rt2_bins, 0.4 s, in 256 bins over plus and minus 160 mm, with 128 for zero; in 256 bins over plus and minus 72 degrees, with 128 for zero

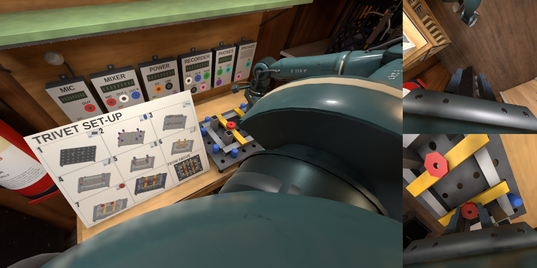R 256 -570 102, 0 0 -100, 78 -63 0, 34. L 272 309 218, 1 -1 -100, -45 89 -1, 36. Base. Head -49 48. Camera 81 -59 550, 44 -50 -74, -75 -66 0

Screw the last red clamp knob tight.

0 128 128 128 128 128 44 252 128 128 128 128 128 128 172 128 128 128 128 128
